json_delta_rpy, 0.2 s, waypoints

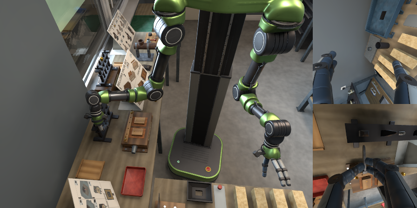R 357 -566 195, -23 -1 -97, -95 -23 23, 0, tips 0 -8 143, 12 8 146, -12 9 147. L 470 358 275, 78 28 -56, -50 -27 -83, 126, tips 0 75 145, 12 -74 147, -12 -74 147. Base. Camera 915 0 1214, -60 -23 -77, -29 96 -6

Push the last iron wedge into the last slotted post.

{"right": {"position": {"x": 1.2, "y": -4.0, "z": -0.9}, "rotation": {"roll": -0.5, "pitch": 3.0, "yaw": 1.5}, "thumb": {"thumb_x": 0.0, "thumb_y": 26.1, "thumb_z": -16.0}, "index": {"index_x": 0.0, "index_y": -24.1, "index_z": -13.9}, "middle": {"middle_x": 0.0, "middle_y": -26.9, "middle_z": -15.9}}, "left": {"position": {"x": -0.2, "y": -0.2, "z": 0.1}, "index": {"index_x": 0.0, "index_y": -0.1, "index_z": 0.0}, "middle": {"middle_x": 0.0, "middle_y": -0.1, "middle_z": 0.0}}, "base": {"forward": -0.2, "left": 0.0, "turn_left": 0.0}}
